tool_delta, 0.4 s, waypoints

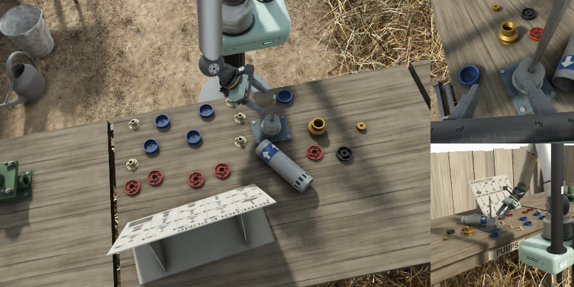R 75 1027 672, 69 71 -15, -21 -1 -98, 70. Base. Camera 1124, -7 89 45, 100 8 0

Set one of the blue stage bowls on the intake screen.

R522432549520500481500 B500500500
